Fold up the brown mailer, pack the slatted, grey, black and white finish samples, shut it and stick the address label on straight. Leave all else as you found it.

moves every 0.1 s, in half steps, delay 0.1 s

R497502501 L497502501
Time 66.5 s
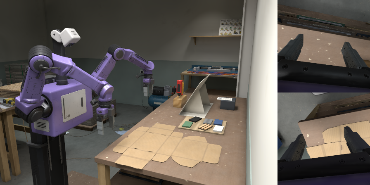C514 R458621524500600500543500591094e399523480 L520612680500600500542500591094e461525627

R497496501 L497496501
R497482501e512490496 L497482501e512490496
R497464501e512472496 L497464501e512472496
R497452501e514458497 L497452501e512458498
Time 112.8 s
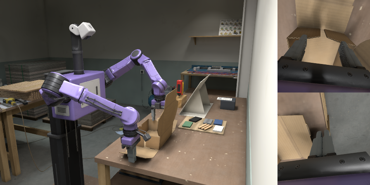C514 R492641482503600504457505410005e417549474 L534628576503600499589497455078e502536645

hold
hold
R510506497
R514508497
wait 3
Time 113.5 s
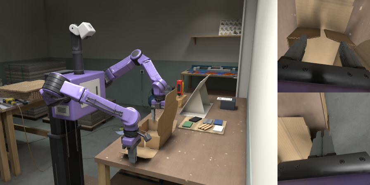C514 R493642482503600504457505410005e418550474 L534628576503600499589497455078e502536645

R518496516506498500500
R527490530512498498500
R528480533512498496500
R522476526510500497500
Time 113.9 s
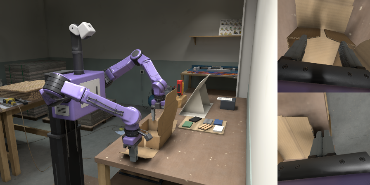C514 R495641484503600507458508410005e419550475 L534628576503600499589497455078e502536645

R518470524510498497500 L504526501
R520468525510500496500
R518462524513500488500
R518458520517502479515
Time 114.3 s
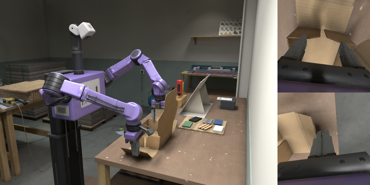C514 R497634489506599514458515410005e417549474 L534628576503600499589497455078e502536645

R516458519522504472500
R518464524526506467528
R524468537528508466500
R531476553529508464525
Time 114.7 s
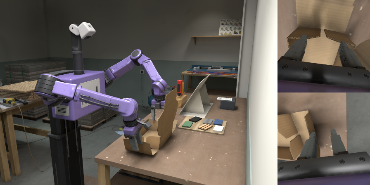C514 R500627493524594525460533414044e406552469 L534628576503600499589497455078e502536645

R540484574528510466500
R546494589528510466500e493526491
R550508597525512469500e508518497
R549520595523512470500
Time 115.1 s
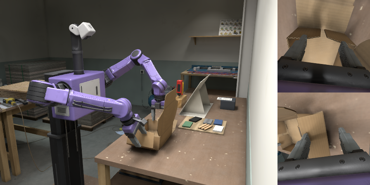C514 R506623505544581538465555424070e404556467 L534628576502600499589497455078e502536645

R546534589517512474500
R541540581510512480500
R535534570495508491500
R528524554478506500500
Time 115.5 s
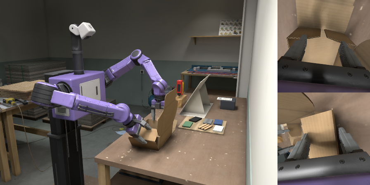C514 R512628520559570540468566432070e411555470 L534628576502600499589497455078e502536645

R522516537468504509500e580392585
R516518524463502513500e573402593
R511526511461502517500e565426590
R506534500458500520493e559446584
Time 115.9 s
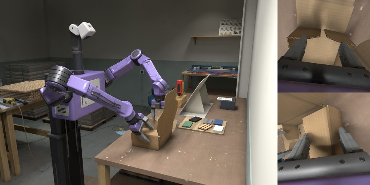C514 R515630527557578526464552422070e424539484 L534628576502600499589497455078e502536645

R506538491458500520500
R503540488458500520500
R503540488458500520493
R503538488460500519500
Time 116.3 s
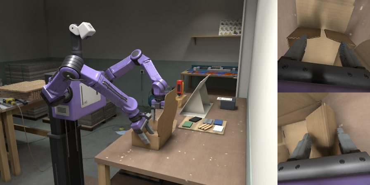C514 R515636527547588505460527412056e434533497 L534628576502600499589497455078e502536645

R501536487463500518493
R500532485468500515500
R498522484479500511493
R496512483
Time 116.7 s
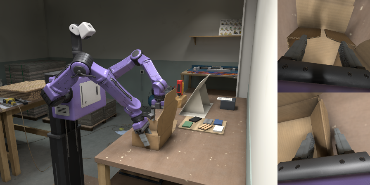C514 R514641525538591486458504409042e440532507 L534628576502600499589497455078e502536645

R495508485497500503493
hold
R500506489499500502493
hold
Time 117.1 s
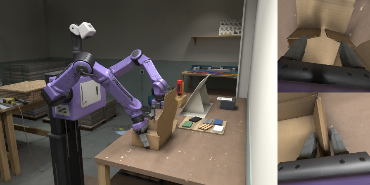C514 R513642524537591484459501409030e440532507 L534628576502600499589497455078e502536645

R502504490500500500493
R503504493
R503504493500500500493
hold
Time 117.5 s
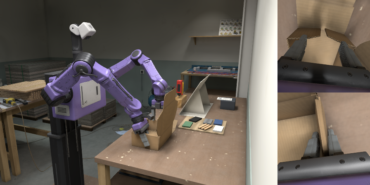C514 R513642523537592484458501409019e440532507 L534628576502600499589497455078e502536645

R504504495499500502493
hold
R506504496499500502494
hold
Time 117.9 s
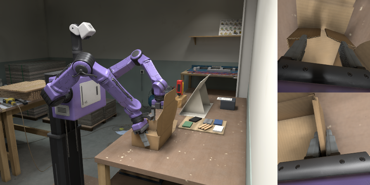C514 R513642523537592483458500409014e440532507 L534628576502600499589498455078e502536645

R505504498500500500494
hold
hold
hold
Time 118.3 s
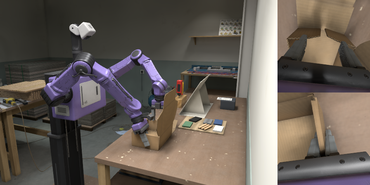C514 R513642523537591483457500409013e440532507 L534628576502600499589498455078e502536645

hold
hold
hold
R506514500500498500509
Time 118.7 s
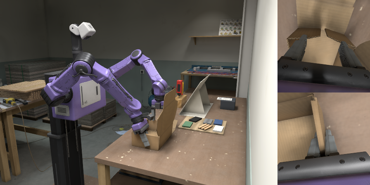C514 R513642523537591483457500410012e440532507 L534628576502600499589498455078e502536645

R506526500
R504532500
R504536500501500503509
hold
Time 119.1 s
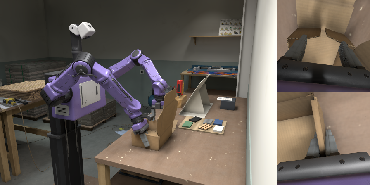C514 R513642523537591483457500409014e440532507 L534628576502600499589497455078e502536644

R507528498499498497500
hold
R510522497496496494516
R507520492490496498500
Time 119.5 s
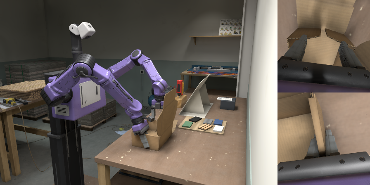C514 R512644523534593484457500410028e441534506 L534628576502600499589498455078e502536645

R505520487483498500500e517496543
R504522480475500503500
R503524477471500503500
hold
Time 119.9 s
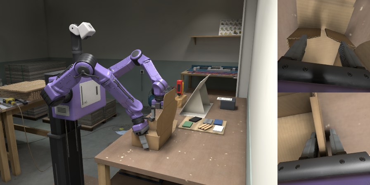C514 R512644522530593478458492409030e443533511 L534628576502600499589498455078e502537645

hold
R508524490
hold
R512520496502500490500
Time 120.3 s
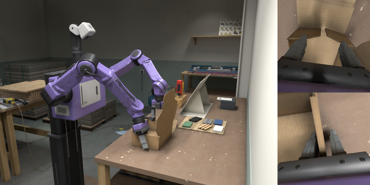C514 R511644521528592473459486410030e443533513 L534628576502600499589498455078e502537645

R514514501510500485500
R515504506516500482500
R517496507516500482497
R514496503510500487496
